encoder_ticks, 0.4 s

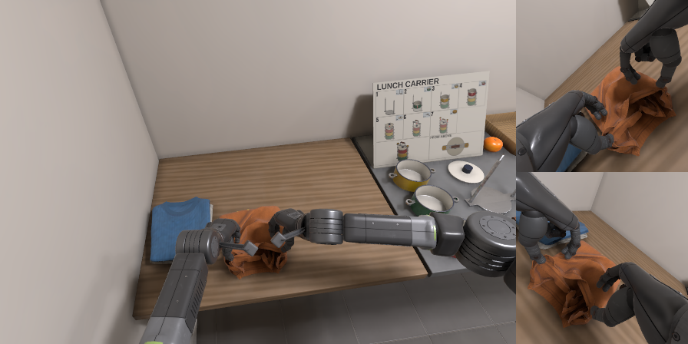R joints 89 1 -88 63 49 -62 71, 642 106 61, 6 17 -98, 100 6 7, 35, tips 15 21 125, 24 72 125, 6 72 126, -10 40 66, -22 39 60. L joints 97 42 -99 69 100 -41 -4, 668 235 62, 3 -9 -100, -88 48 -7, 36, tips 15 -21 125, 24 -72 125, 6 -72 125, -10 -40 66, -22 -39 60. Torso joints 220. Base. Camera 226 296 764, 68 -23 -69, -35 -93 -4
3063,2059,1047,2769,2601,1346,2858,35,15,21,125,24,72,125,6,72,126,-10,40,66,-22,39,60,3146,2526,922,2829,3183,1580,1997,36,15,-21,125,24,-72,125,6,-72,125,-10,-40,66,-22,-39,60,220,0,0,2048

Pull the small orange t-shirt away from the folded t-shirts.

3044,2061,1019,2785,2579,1363,2896,36,15,22,125,24,72,126,7,72,125,-10,41,66,-21,39,60,3114,2536,922,2842,3173,1611,1992,36,15,-21,125,24,-71,126,6,-72,125,-10,-40,66,-21,-39,60,220,0,0,2048
